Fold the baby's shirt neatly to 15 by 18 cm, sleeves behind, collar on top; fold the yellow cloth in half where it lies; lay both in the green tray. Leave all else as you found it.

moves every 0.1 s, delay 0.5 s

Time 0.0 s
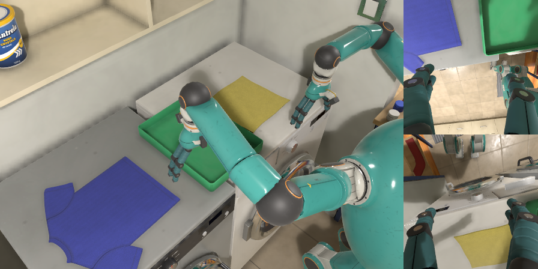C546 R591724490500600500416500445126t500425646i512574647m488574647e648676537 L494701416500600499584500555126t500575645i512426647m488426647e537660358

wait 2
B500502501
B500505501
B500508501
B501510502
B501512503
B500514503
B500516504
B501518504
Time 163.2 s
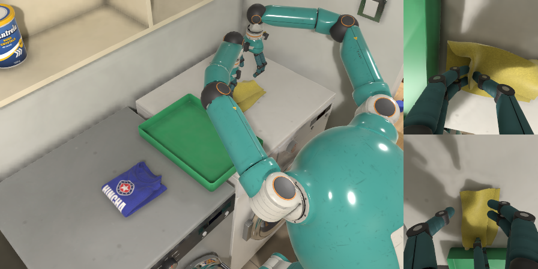C546 R543726560497600503573504431060t500461645i512538646m488539647e617671539 L521738528494600495558507581003t500511647i512490648m488492647e508678458

L504503496e498497497
L503503497e499497498
Le500498499
hold
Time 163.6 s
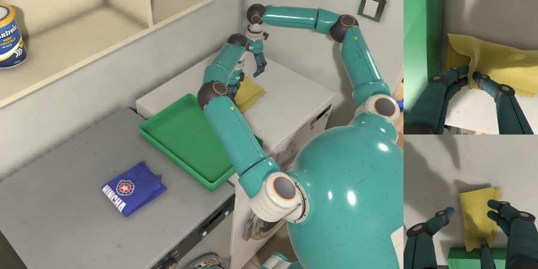C546 R543726560497600503572504431060t500461645i512538646m488539647e617671539 L524738525494600495558507581003t500511647i512490648m488492647e506676456

hold
hold
hold
hold
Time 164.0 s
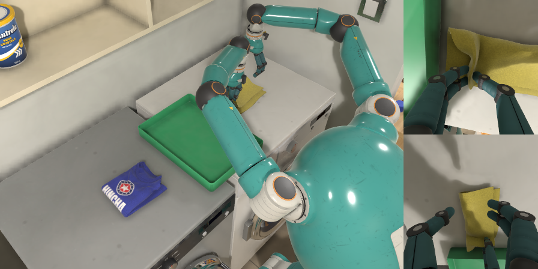C546 R543726560497600503572504431060t500461645i512538646m488539647e617670539 L525740523494600495558507581003t500511647i512490648m488492647e504675455

L499500499t500487494i500510495m500509496
Lt500492496i500506496m500505497
L498499498t500505498i500495498m500493499
L498499498t500501499i500499499m500497499
L498499498t500510499i500491499m500489499
L499500498t500505500i500495500m500494500
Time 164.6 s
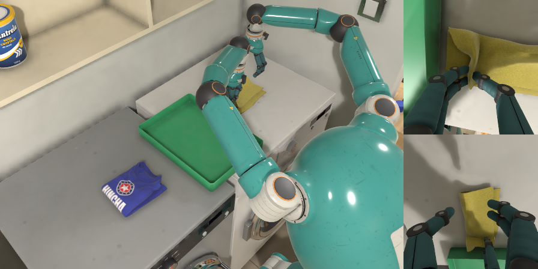C546 R543726560497600503572504431060t500461645i512538646m488539647e617671539 L525740523495600495558507581003t500511647i512490648m488492647e505675455

L499499497t500509500i500491500m500490500
L498499497t500504500i500496500m500496500
Lt500506500i500494500m500494500
L499500498
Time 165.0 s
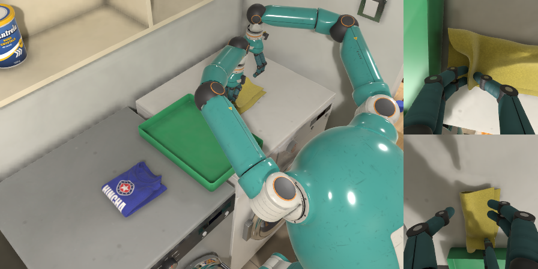C546 R543726560497600503572504431060t500461645i512538646m488539647e617671539 L525739522495600495558507581008t500513645i512487646m488488646e504675455

L498500498t500505500i500494500m500495500
L498499498t500504500m500496500
L498500498t500505500i500495500m500495500
L499500498t500504500i500496500m500495500
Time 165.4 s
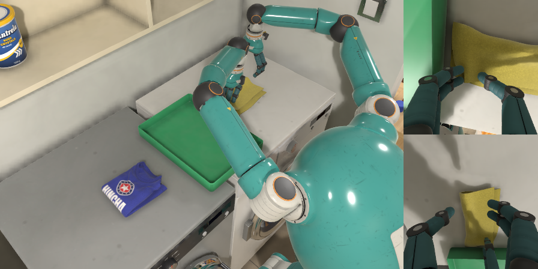C546 R543726560497600503572504431060t500461645i512538646m488539647e617671539 L524739521494600495558507581025t500522645i512480646m488480646e502674454

L499500498t500504500i500496500m500496500
L498499498
L498496499500497499500
L499493501501493499500i500499500m500499500
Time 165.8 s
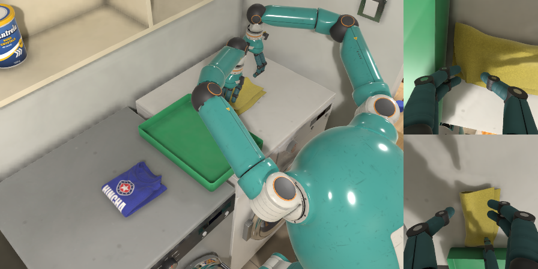C546 R543726560497600503572504431060t500461645i512538646m488539647e617671539 L523739520495600495558507581036t500527645i512474646m488474646e502674453

L499490502501490500500
L499489503501489500500
L499488503501488499500
L498487503502487499500t500501500i500499500m500499500
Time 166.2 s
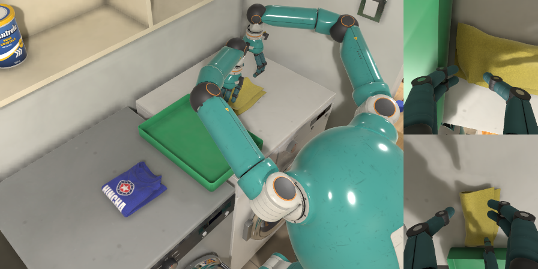C546 R543726560497600503572504431060t500461645i512538646m488539647e617671539 L522739520495600495558507581045t500532645i512470646m488470646e501673452

L498488503502487500500
L498489502501487500500
L499490502501489499500
L499492502501492499500
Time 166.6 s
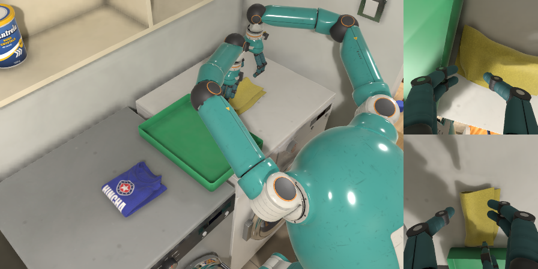C546 R543726560497600503572504431060t500461645i512538646m488539647e617671539 L522734521496600496545506589046t500532645i512469646m488469646e501672452

L499496501500496500500
L500499500
hold
hold
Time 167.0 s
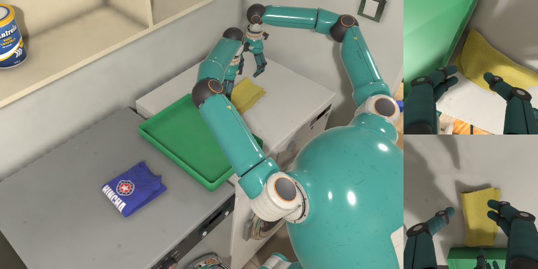C546 R543726560497600503572504431060t500461645i512538646m488539647e617671539 L521730522497600497528504596047t500533645i512468646m488468646e502669451

L501503500t500502500i500498500m500498500
L503506500499499500500t500504500i500496500m500496500
L504508500497498500500
L504509500497499500500t500504500i500496500m500496500
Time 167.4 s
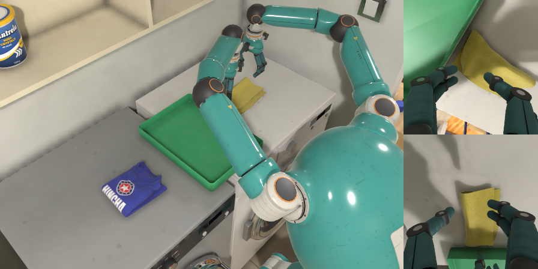C546 R543726560497600503572504431060t500461645i512538646m488539647e617671539 L521727522498600497521503598047t500533645i512468646m488468646e503669451

L504511500497499500500t500504500i500496500m500496500
L503512500497498501500t500504500i500496500m500496500
L503513501496498501500t500505500i500495500m500495500
L502513501496499500500t500503500i500497500
L501513501497500500500m500498500
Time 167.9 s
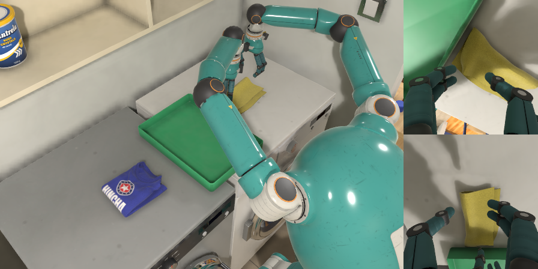C546 R543726560497600503573504431060t500461645i512538646m488539647e617671539 L522729522498600495519505598053t500536645i512466646m488466646e503670452

L500512501498500500500
L500511501498500500500
L500511501498500501500
L500509501
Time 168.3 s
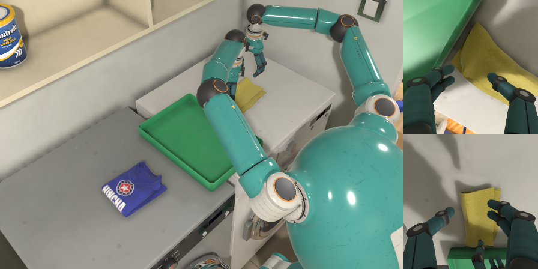C546 R543726560497600503572504431060t500461645i512538646m488539647e617671539 L524734522497600491517509598060t500539645i512462646m488462646e506673455

L500507501499500500500
hold
hold
hold
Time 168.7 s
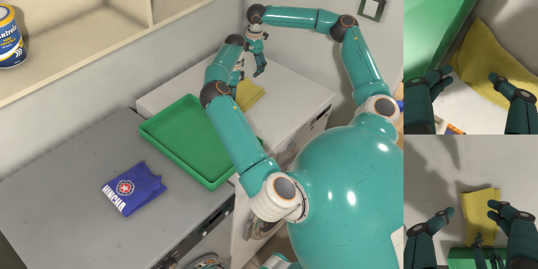C546 R543726560497600503573504431060t500461645i512538646m488539647e617671539 L524740522498599486517514598065t500542645i512460646m488459646e508677458

L500501502t500498500i500502500m500502500
L500501503499500500500t500494500i500504500m500504500
L501501503t500499500i500501500m500501500
L501501503499500501500t500496500i500504500m500504500
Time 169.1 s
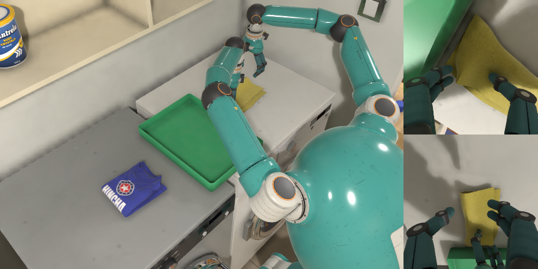C546 R543726560497600503573504431060t500461645i512538646m488539647e617671539 L524743523497599484517516597065t500542645i512460646m488459646e509679459

L500501503499501501500t500492499i500507499m500507499
L500501503499501500500t500488498i500510499m500510499
L500501503499500500500t500489498i500509499m500509499
L501500503499500500500t500490498i500508499m500508499
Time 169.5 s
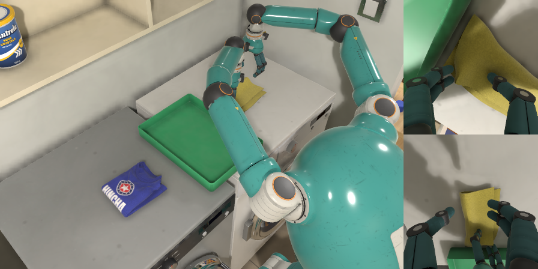C546 R543726560497600503572504431060t500461645i512538646m488539647e617671539 L524743523497599484517517597060t500539645i512462646m488462646e510680460

L501500503t500492499i500508499m500508499
L500501504501501500500t500493499i500507499m500507499
L500502503504501500500t500495500i500506500m500506500
L500501502505501499500t500495500i500505500m500505500
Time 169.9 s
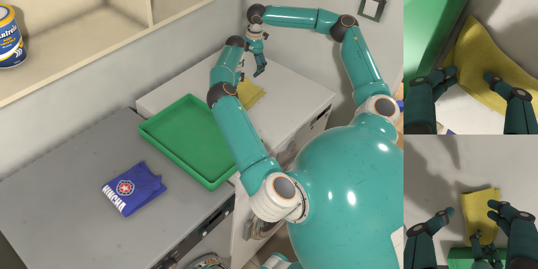C546 R543726560497600503572504431060t500461645i512538646m488539647e617671539 L524744525497598482518518597043t500530644i512469646m488469646e512681461

L500500502505501499500t500496500i500505500m500505500
L501501502504501499500t500495499i500505499m500505499
L501501501502500499500t500497500i500505500m500504500
Lt500508503i500495502m500496502
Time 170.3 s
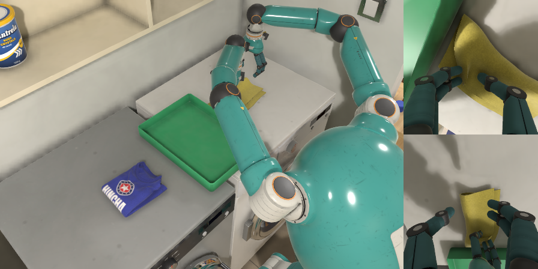C546 R543726560497600503572504431060t500461645i512538646m488539647e617671539 L524744526497598482518518597027t500521643i512477645m488477645e515682462

hold
Li500492502
Li500496501
Li500499500
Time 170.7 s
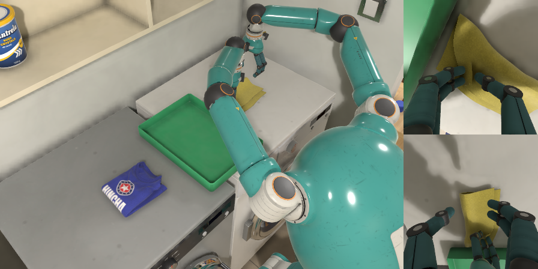C546 R543726560497600503573504431060t500461645i512538646m488539647e617671539 L525744527498599489520511597014t500515642i512483644m488483644e510680460

L500500500t500502501i500501500
Lt500503501
L500500500501500500500t500506501i500498500m500497500
L499501499505501499500
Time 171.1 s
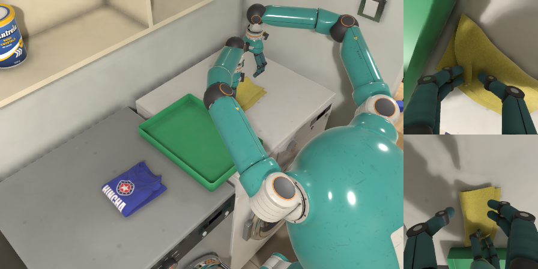C546 R543726560497600503572504431060t500461645i512538646m488539647e617671539 L525744527498599490520511597025t500521645i512478646m488479646e510680460

L498501497507502498500t500508501i500496500m500495500
L498500496505503499500
L499500497t500507500i500496500m500495500
L499500498501502500500t500506500
L499501498t500507499i500495500m500495500
L498500498500502500500m500497500
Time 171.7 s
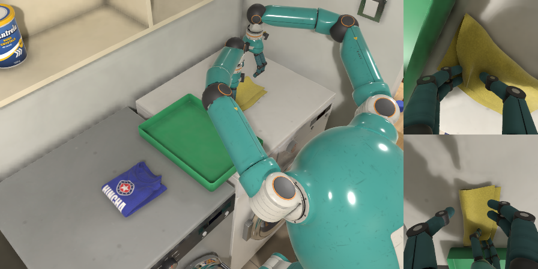C546 R543726560497600503572504431060t500461645i512538646m488539647e617671539 L525744527498600493520507598032t500525646i512476647m488477647e507679458

L498500498t500505499i500495500m500496500
L499500498500501500500m500497500
L499501497501501499500t500502500i500496500m500495500
L499501497t500499501i500497500
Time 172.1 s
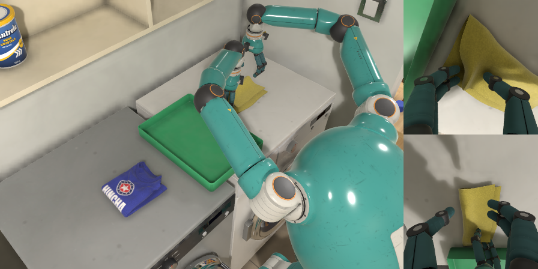C546 R543726560497600503572504431060t500461645i512538646m488539647e617671539 L524744526499600498524502597043t500533646i512472647m488472647e503678455

L499500497500501500500t500501501i500495500m500495500
L499500498
L499499498500501500500
L500495498500501500500
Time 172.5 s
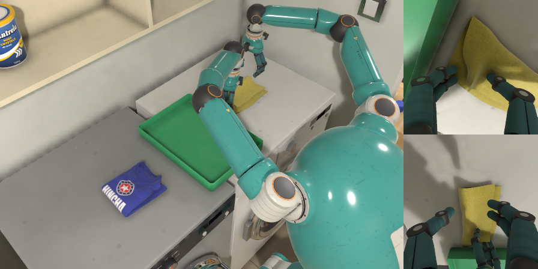C546 R543726560497600503572504431060t500461645i512538646m488539647e617671539 L523744525499600498526502597053t500538645i512467647m488468647e502677454

L500490499
L500488500
L500489501500499500500t500499500
L499490501500496500500
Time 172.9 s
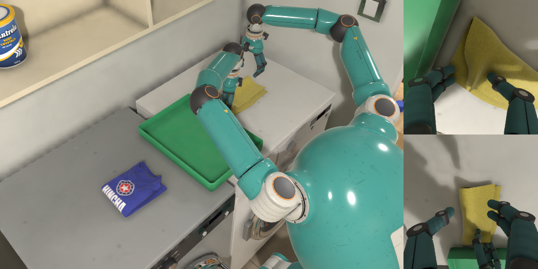C546 R543726560497600503572504431060t500461645i512538646m488539647e617671539 L523744524500600499527501596058t500539646i512464647m488463647e500677453

L498491501500493500500i500501500m500501500
L498490502500491500500
L498488503500490500500t500499500
L498487503500489500500
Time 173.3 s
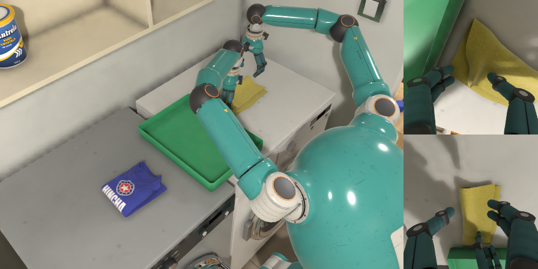C546 R543726560497600503572504431060t500461645i512538646m488539647e617671539 L523741523500600499528501596060t500540646i512462647m488462647e500675452

L497486503501488500500t500498500i500501500m500501500
L497487503501488500500t500499500
L497488502500489500500t500498500i500501500m500501500
L498490502500491500500t500499500i500501500
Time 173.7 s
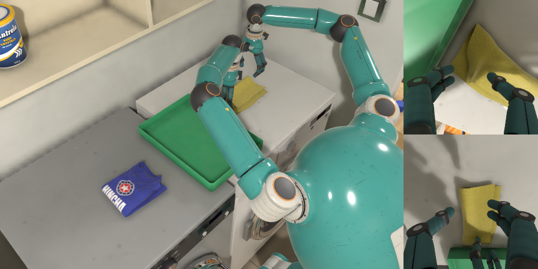C546 R543726560497600503572504431060t500461645i512538646m488539647e617671539 L522737524500600499521501598060t500539646i512462647m488462647e501673452

L499492502500493500500
L499496501
hold
hold
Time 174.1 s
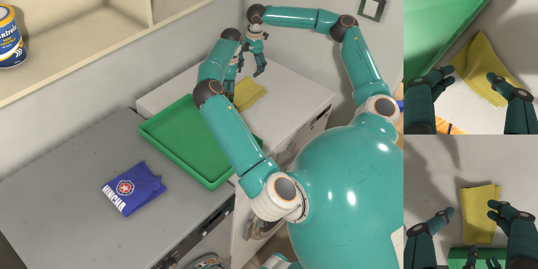C546 R543726560497600503572504431060t500461645i512538646m488539647e617671539 L521730525500600500501500600058t500538646i512463647m488463647e503671452

R497501502t500501500i500499500m500498499 L498500502501498500500i500501500m500501500
R494502503t500503500i500497500m500497499 L495500505501495499500t500499500
R492503504499500499500t500502500i500498500 L493501508500493499500m500502500
R492503505499501499500t500505500i500496500m500497500 L493501508500493500500m500501500
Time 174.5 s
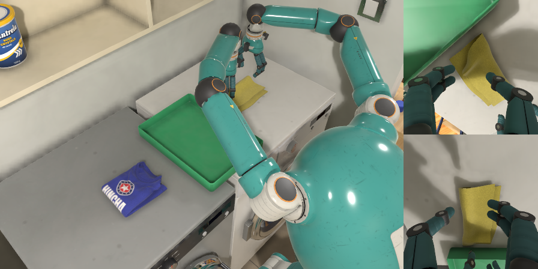C546 R543726560497600503572504431060t500461645i512538646m488539647e617671539 L520727526500600500491500600056t500537646i512463647m488463647e504670453

R492503505499501499500t500502500i500498500 L494501508500492500500t500496499i500503499m500503499
R491504504t500505500i500496500m500496500 L493502509501491500500t500498500i500503500m500502500
R491506504499500499500t500501500i500498500m500498500 L492503509501490500500t500496499i500503500m500503500
R492507505499501499500t500505500i500497500m500497500 L491503508501489499500t500499500
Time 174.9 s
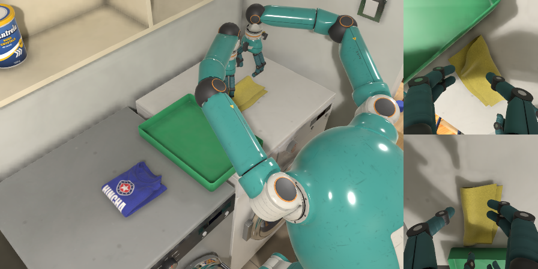C546 R542726560497600503572504431059t500462645i512538646m488538647e615671539 L520727527500600501489499599056t500537646i512464647m488464647e504670453

R493507504499501499500t500501500i500497500 L492504508501489499500m500501500
R494507503499501499500t500505500i500496500m500497500 L493505507501489500500
R496508502499500499500t500501500m500497500 L493505506501488500500i500501500m500501500
R498509502499500499500t500505499i500497500m500497500 L493506505501488499500m500500501
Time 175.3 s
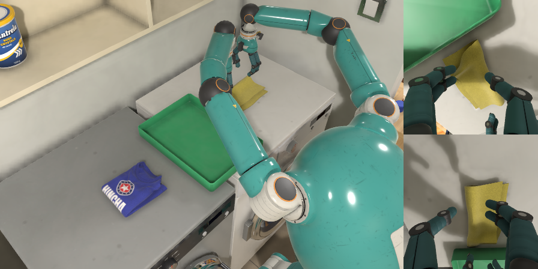C546 R538728562499600501572502431052t500466645i512534646m488534646e610673538 L516728531500600501475499597051t500534645i512466646m488466646e507672456

R499510501t500499500i500499500 L494507504500489499500t500496500i500503500m500503500
R500512501t500500501m500500501 L495507503500489500500t500498500
R500512501t500499500i500499500m500499500 L496507502501489500500t500496499i500503499m500503499
R500511500 L496508500501489500500t500499500i500501500m500501500
